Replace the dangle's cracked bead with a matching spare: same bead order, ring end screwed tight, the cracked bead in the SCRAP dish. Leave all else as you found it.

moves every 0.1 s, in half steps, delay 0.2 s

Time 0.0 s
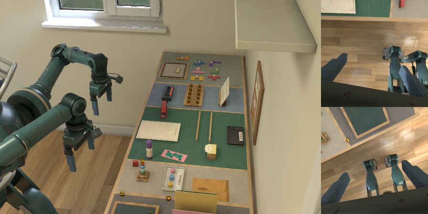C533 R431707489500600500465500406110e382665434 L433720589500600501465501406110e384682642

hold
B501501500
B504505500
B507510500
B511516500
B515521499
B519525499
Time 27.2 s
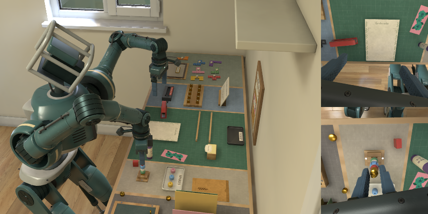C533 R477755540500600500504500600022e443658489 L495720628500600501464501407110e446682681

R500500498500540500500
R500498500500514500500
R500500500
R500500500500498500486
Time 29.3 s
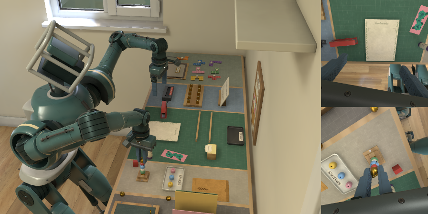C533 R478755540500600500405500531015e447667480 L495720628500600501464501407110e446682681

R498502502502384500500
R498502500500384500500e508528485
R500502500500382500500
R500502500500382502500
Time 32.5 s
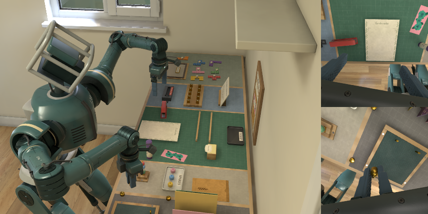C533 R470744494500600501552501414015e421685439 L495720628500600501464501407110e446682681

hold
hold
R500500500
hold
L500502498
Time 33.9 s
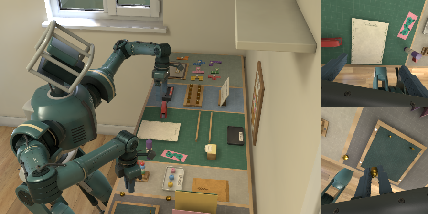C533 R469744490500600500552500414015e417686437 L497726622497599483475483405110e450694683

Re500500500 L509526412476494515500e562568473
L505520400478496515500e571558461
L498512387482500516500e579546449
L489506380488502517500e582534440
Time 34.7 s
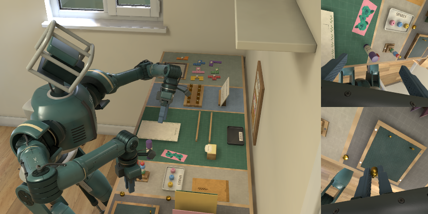C533 R469744490500600500552500414015e417686437 L497734580477588457487454412110e478716667

L454496398516508500500e564452405
Re500500500 L453498411521506495500e552444404
L455504426521504491500e540438406
L457508438524502487500e527430413
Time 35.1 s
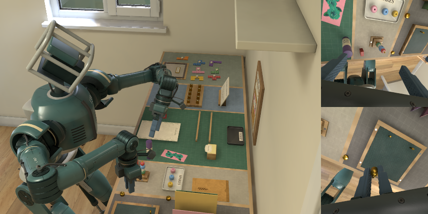C533 R469744490500600500552500414015e417686437 L488733557473590467483462409110e494710648

L466510451524500485500e516428419
L472514462522496483500e505430426
L481514471521496480500e498432435
L486514480519496480500e493438443
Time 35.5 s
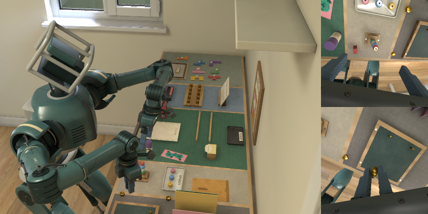C533 R469744490500600500552500414015e417686437 L480735545482597484480480404110e500696629

L492512487516494484500e490448454
L497510492512494485500e488458464
L499506496509496489500e489468472
L500504498505498493500
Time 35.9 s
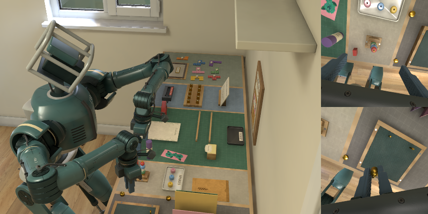C533 R469744490500600500552500414015e417686437 L478737541495600496482495402110e499683616

L500502498502498496500
hold
L500500500
hold
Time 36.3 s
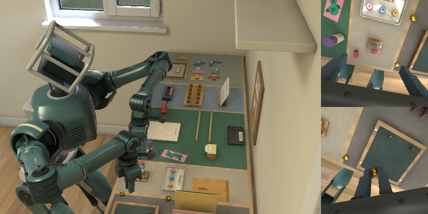C533 R469744490500600500552500414015e417686437 L478738540500600500484500401110e498678612

hold
L500518500500502500460
L500538502500502500460
L498560502500500500460
L498572502500500500460e509528491
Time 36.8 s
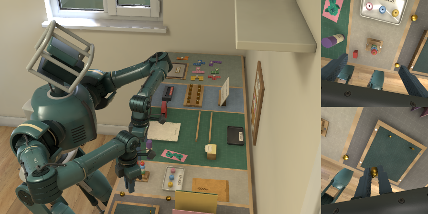C533 R469744490500600500552500414015e417686437 L478741540500600500483500401103e498679612

L498568502500500500460e507526489
L500554502500500500460e507522493
L500536500500500500460
L500524500500500500465
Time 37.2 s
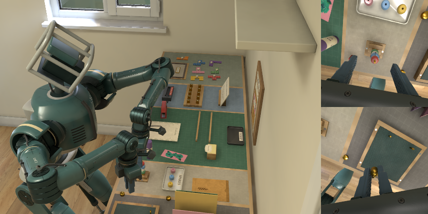C533 R469744490500600500552500414015e417686437 L477754541500600500484500401067e500685610

hold
L500504500
hold
L500500500500500500486
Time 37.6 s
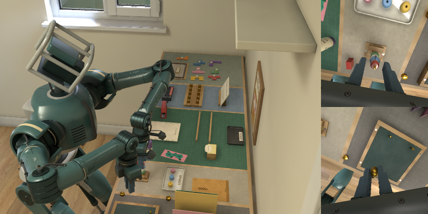C533 R469744490500600500552500414015e417686437 L477758541500600500484500401031e501687610

hold
hold
hold
hold
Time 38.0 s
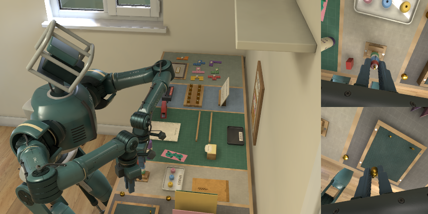C533 R469744490500600500552500414015e417686437 L477758541500600500484500401017e501687610

hold
L500480500
L502460500
L505450505
L513456510
L529484524
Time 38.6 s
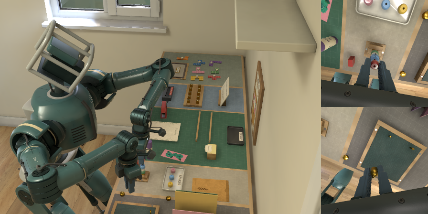C533 R469744490500600500552500414015e417686437 L478753541500600500484500401017e500686610

L548516538
L559548548
L560564550e501534553
L553576545e501536542
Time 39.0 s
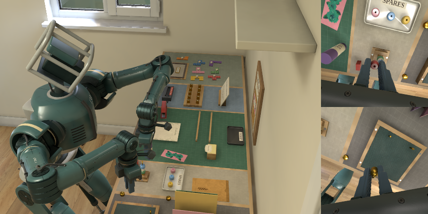C533 R469744490500600500552500414015e417686437 L483751545500600500484500401017e500685617

L544580536
L528572522500502498500
L511558509
L500540502
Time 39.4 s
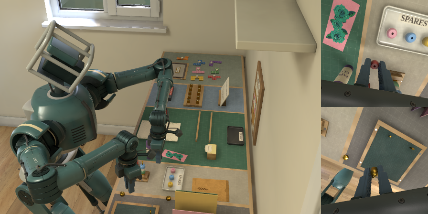C533 R469744490500600500552500414015e417686437 L494765554499600500484500401017e500693627

L498528500
hold
L500504500500500500510
hold
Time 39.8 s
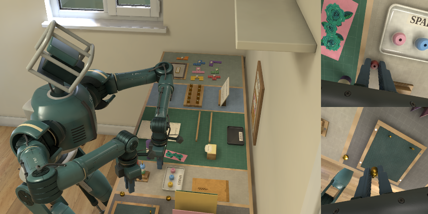C533 R469744490500600500552500414015e417686437 L495775556500600500483500401017e501698627

hold
hold
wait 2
L500480500
L500460500
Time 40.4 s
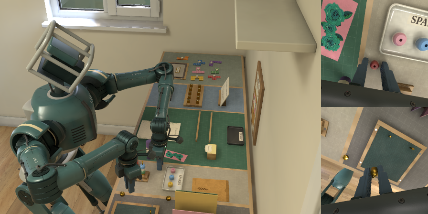C533 R469744490500600500552500414015e417686437 L495775556500600500483500401027e501699626

L500442500
L500436498500500500504e493464507
L499430496e492460503
L491428491
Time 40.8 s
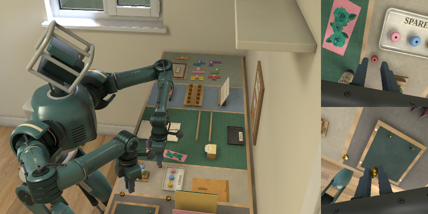C533 R469744490500600500552500414015e417686437 L495767556500600500483500401027e500696628

L469438476
L447452457
L432472445
L432488445
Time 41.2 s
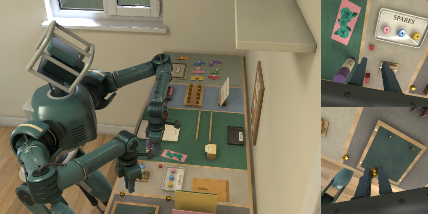C533 R469744490500600500552500414015e417686437 L491753552500600500483500401031e499688627

L445498455e500484439
L462500469
L480500483
hold
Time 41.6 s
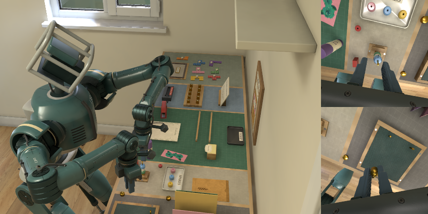C533 R469744490500600500552500414015e417686437 L479751542501600500483501401031e499684613

hold
hold
L500518500
L500538500
L500550502
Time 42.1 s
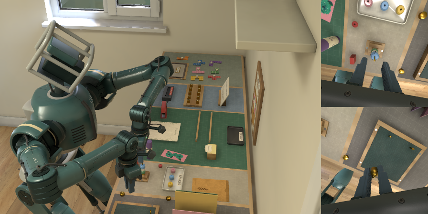C533 R469744490500600500552500414015e417686437 L477751541500600500483500401031e499683610

L500548502
L500538500
L500526500
hold
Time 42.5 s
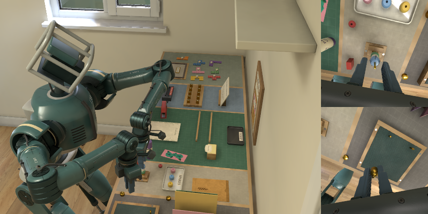C533 R469744490500600500552500414015e417686437 L477759541500600500483500401031e501688609

L500504500
hold
L500500500500500502486
hold
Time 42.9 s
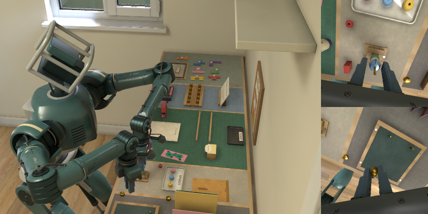C533 R469744490500600500552500414015e417686437 L477763541500600500483500401031e501690609

hold
hold
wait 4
L500480500
L500458500
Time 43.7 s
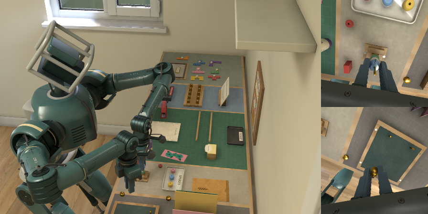C533 R469744490500600500552500414015e417686437 L477763541500600500483500401021e501690609

L502440500e491464509
L506434503
L524442515500500498500
L547456530
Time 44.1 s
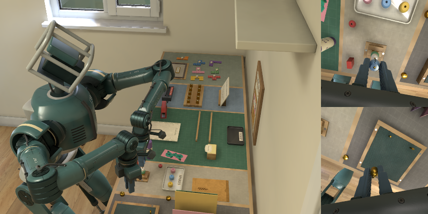C533 R469744490500600500552500414015e417686437 L477756541500600500483500401021e500686610

L573474545500498496500
L590488556501498494500
L595498560501500492500
L597504561501500492500
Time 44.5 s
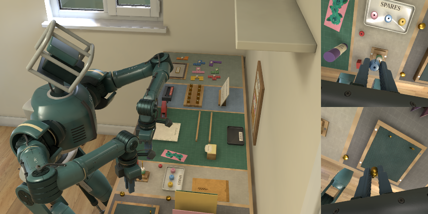C533 R469744490500600500552500414015e417686437 L486746546501600500483500401021e499683619

L597506561501500490500e489514557
L595508560501500490500e488512549
L595508560501500490500e486510545
L595508560501500490500
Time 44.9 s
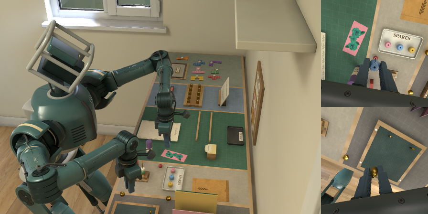C533 R469744490500600500552500414015e417686437 L506746559506600500483501401021e497686633

L597506561499500490500
L595506560499500490500
L595508560501500490500
L595508560501500490500e494508517
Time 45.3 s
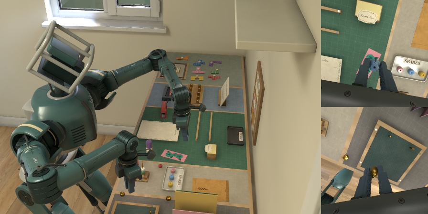C533 R469744490500600500552500414015e417686437 L526747571513599500483502401021e494689641

L595508560501500490500
L595506560499500490500
L595508558499500490500
L597506559501500490500
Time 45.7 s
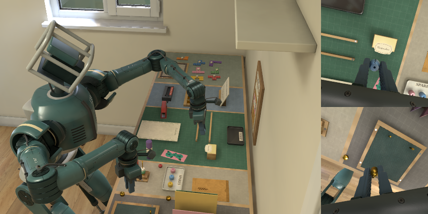C533 R469744490500600500552500414015e417686437 L543749582518598500483503401021e493692645

L595510558501500490500
L593516558501500490500e513510477
L590528556499500492500
L584540551499500492500
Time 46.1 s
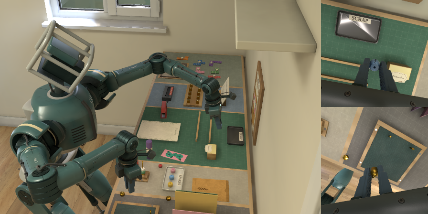C533 R469744490500600500552500414015e417686437 L566751596525597500484504401021e495695644

L564560538
L543572526500500496500
L521564509
L508548501
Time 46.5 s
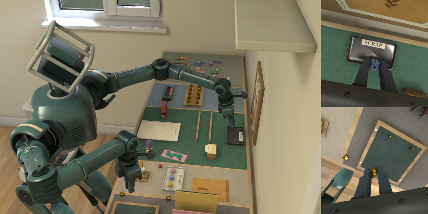C533 R469744490500600500552500414015e417686437 L583759608530595500484505401021e498701637

L500526498
hold
hold
hold
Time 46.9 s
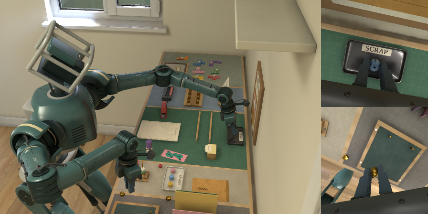C533 R469744490500600500552500414015e417686437 L586769609531595500484505401021e499706635

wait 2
L500504500
L500508500
L500512498
L500510498
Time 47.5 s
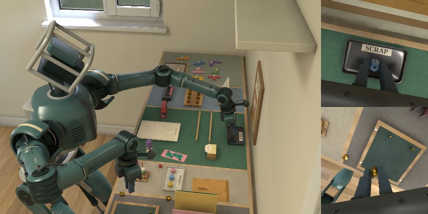C533 R469744490500600500552500414015e417686437 L585770609531595500484505401021e499707635

L498510500
L498510500
L500512500
L500512500
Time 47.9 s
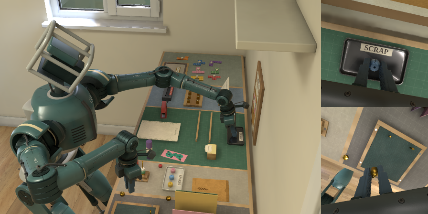C533 R469744490500600500552500414015e417686437 L585772609531595500484505401021e499708634

L500510500
L500500500
hold
hold
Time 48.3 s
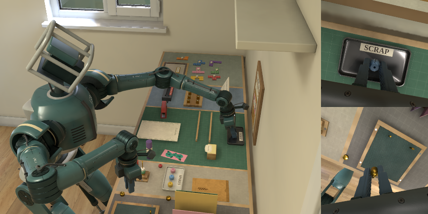C533 R469744490500600500552500414015e417686437 L585773609531595500484505401021e499709634

hold
hold
hold
L500500500500500500510
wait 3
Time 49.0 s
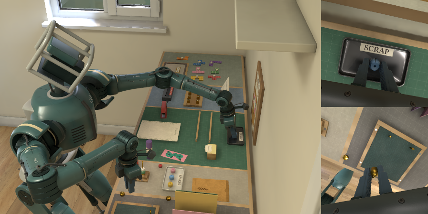C533 R469744490500600500552500414015e417686437 L585773609531595500484505401028e499709634

L500498500
L500480500
L498458498
L491436491500500500497
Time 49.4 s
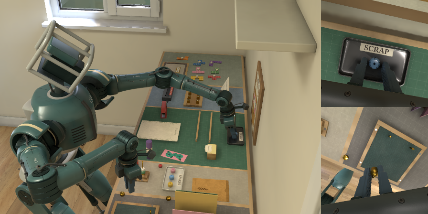C533 R469744490500600500552500414015e417686437 L585773609531595500484505401031e499708634

L480426481500500502500
L459432461500500504500
L437448440499500508500e490462517
L423468426501500510500
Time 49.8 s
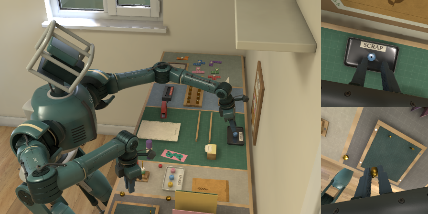C533 R469744490500600500552500414015e417686437 L582760606530595500484505401028e498703637

L417484423501498510500
L415496421500498512500
L415500421499500512500
L415500419499500512500e504488484
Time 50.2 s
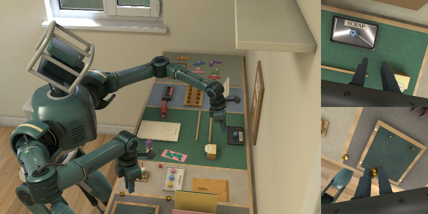C533 R469744490500600500552500414015e417686437 L566754591524597500484504401028e497697639

L415500421499500512500e507486477
L415502421500500512500e508488471
L415504421500500512500e511492463
L415502421499498512500e511492459
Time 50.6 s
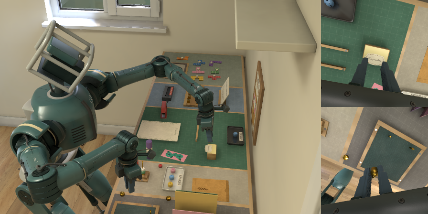C533 R469744490500600500552500414015e417686437 L549754575516599500484502401028e498695636

L415500421499498512500
L415500421499500512500
L415502421499500510500
L415508421499500510500
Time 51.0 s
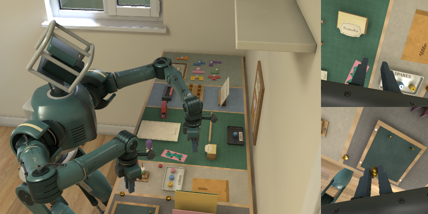C533 R469744490500600500552500414015e417686437 L531754558508600500485501401028e500693629

L417514423501500510500e506496436
L426526430501500508500
L441538442499500506500
L464546467
